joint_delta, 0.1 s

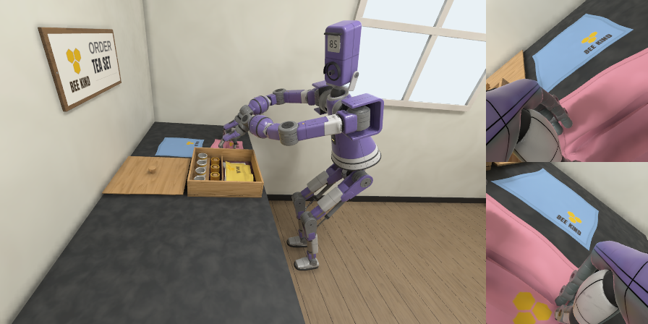R joints 99 53 -90 87 50 -48 52, 616 -279 25, 0 0 -100, 100 -3 0, 0, tips 15 37 124, 21 50 125, 5 47 125, -13 47 122. L joints 98 -1 -85 61 35 -69 68, 627 -96 34, 1 2 -100, -100 3 -1, 43, tips 15 -18 124, 21 -76 125, 4 -76 125, -13 -76 122. Torso joints 408. Base. Camera 715 1122 648, -13 -86 -49, -99 10 10

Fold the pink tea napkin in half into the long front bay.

Rt501514495i499490496m500496498r500500500 L498497500493499504498501t500500500i500500500m500500500r500500500
